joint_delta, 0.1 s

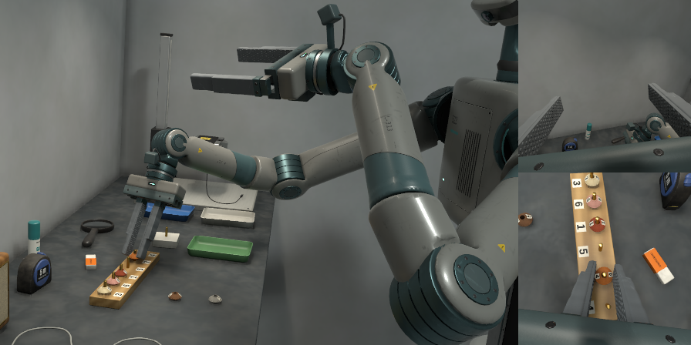R joints 56 17 -38 70 -120 84 -34, 786 -88 41, 22 46 -86, 90 -43 0, 26. L joints 61 46 -28 136 47 -64 -122, 626 149 469, 82 -56 -7, -52 -79 32, 128. Torso joints 671. Camera 633 1134 523, -8 -97 -22, -99 6 9

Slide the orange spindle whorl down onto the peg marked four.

R510502501509505513510497
